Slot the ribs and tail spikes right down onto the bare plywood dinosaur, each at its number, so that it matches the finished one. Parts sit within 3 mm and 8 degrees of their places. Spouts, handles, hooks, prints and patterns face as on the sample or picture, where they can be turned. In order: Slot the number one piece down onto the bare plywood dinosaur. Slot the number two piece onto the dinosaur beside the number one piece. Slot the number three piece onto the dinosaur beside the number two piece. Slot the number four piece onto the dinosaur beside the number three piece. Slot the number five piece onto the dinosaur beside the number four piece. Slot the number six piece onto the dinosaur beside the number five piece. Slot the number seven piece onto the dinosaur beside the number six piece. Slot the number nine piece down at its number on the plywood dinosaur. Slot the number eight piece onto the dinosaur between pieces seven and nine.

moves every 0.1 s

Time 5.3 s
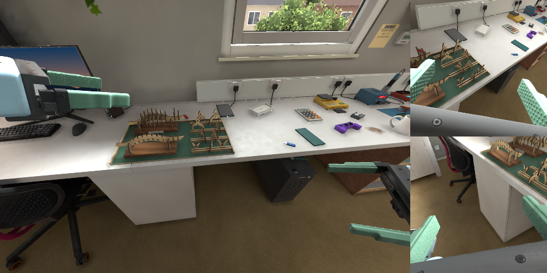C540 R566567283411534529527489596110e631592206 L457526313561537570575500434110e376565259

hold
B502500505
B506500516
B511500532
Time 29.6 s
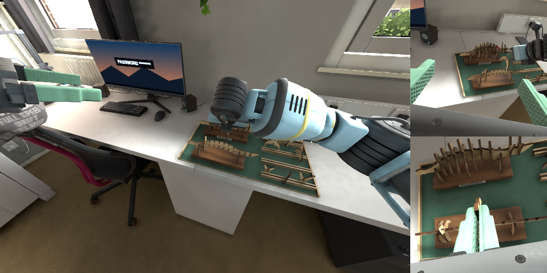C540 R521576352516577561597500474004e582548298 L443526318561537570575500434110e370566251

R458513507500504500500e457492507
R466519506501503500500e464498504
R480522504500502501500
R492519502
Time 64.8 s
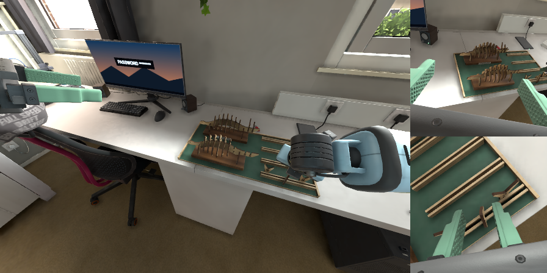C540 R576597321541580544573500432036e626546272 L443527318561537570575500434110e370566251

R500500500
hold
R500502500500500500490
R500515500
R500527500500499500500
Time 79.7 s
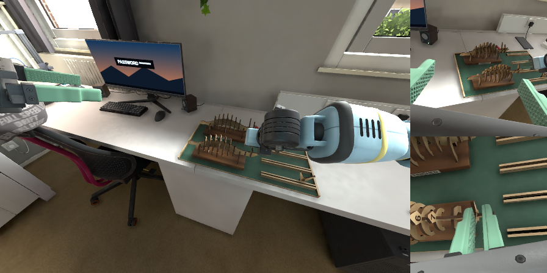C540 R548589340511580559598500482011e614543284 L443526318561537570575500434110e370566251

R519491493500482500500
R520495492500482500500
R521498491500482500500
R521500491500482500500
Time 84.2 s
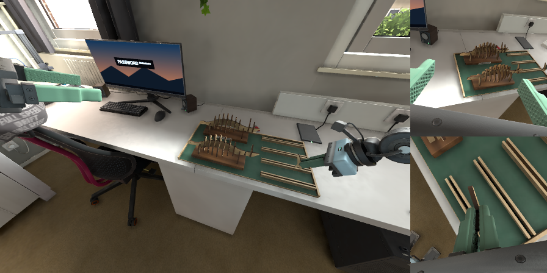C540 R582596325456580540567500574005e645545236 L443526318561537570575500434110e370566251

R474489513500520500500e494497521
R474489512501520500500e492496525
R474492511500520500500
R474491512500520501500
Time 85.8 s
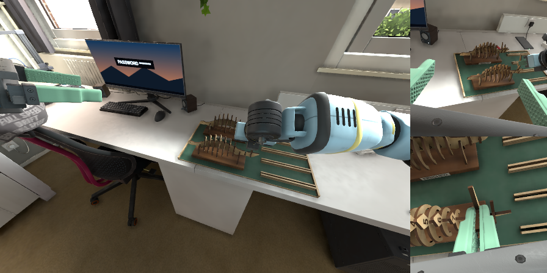C540 R540588343518580557596499471005e605542289 L443527318561537570575500434110e370566251

R499513500
hold
hold
hold
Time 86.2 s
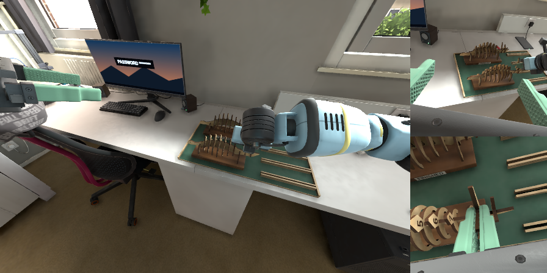C540 R540591343519580556595499469005e603542290 L443526318561537570575500434110e370566251

R501504500
R501507500500500501500
R500510500
R500511500
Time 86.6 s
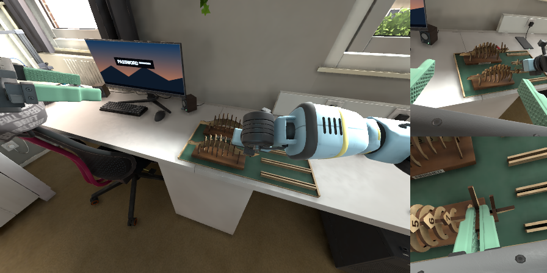C540 R540594343519580556595500469005e604544290 L443526318561537570575500434110e370566251

R500513500499500500500
R501514500498500500500
R501514500498500501500
R501512500498500501500
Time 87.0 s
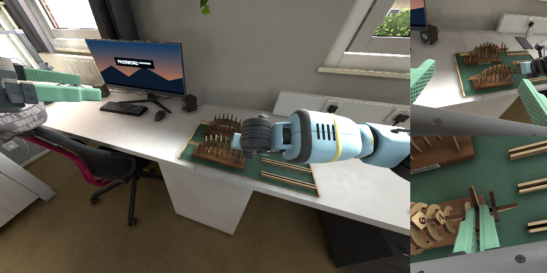C540 R540599343518582555595500469005e604546290 L443526318561537570575500434110e370566251

hold
R501505500
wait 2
R500502500
R499500500500500500510
R499500500500500500505
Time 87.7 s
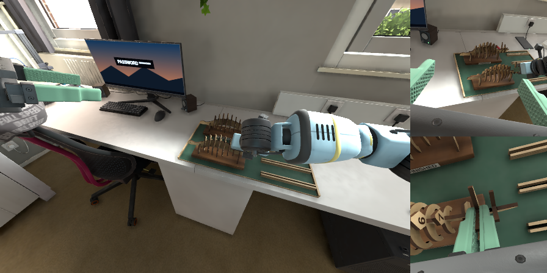C540 R540599343518581555595500469011e604547290 L443526318561537570575500434110e370566251

R499498500
R500489500
R501478499500500500540e502487499
R508470497500500500540e509482495
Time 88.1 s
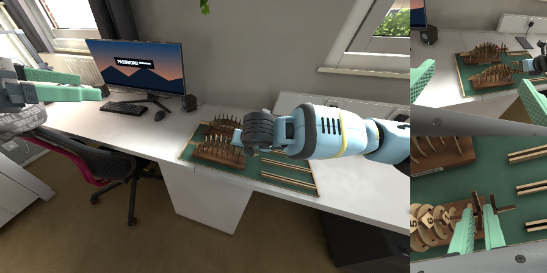C540 R540595343518582555595500469013e604544290 L443526318561537570575500434110e370566251

R517466494500500500540e516481490
R527466491500500500540
R532467489500500500528
R533472488
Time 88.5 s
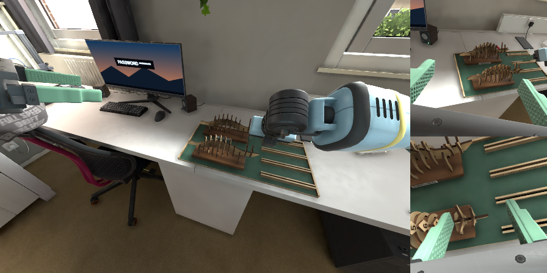C540 R552579339518581555595501469070e613538284 L443527318561537570575500434110e370566251

R530476490
R523482492
R516487495
R508493497
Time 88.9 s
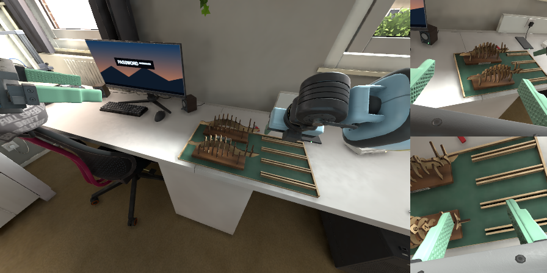C540 R561572336518581555595500469070e622535276 L443527318561537570575500434110e370566251

hold
hold
hold
hold
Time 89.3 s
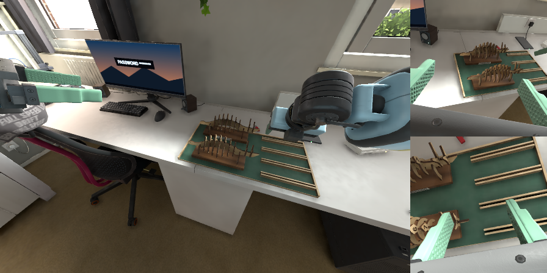C540 R561572335518581555595500469070e622535276 L443527318561537570575500434110e370566251

hold
hold
hold
hold
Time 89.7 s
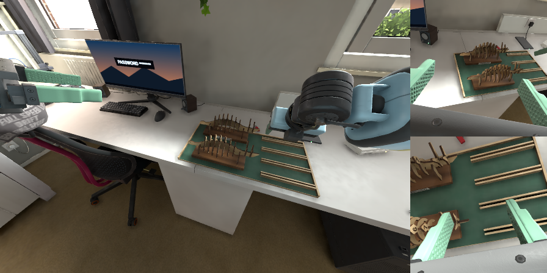C540 R561572336518581555595500469070e622535276 L443527318561537570575500434110e370566251

done
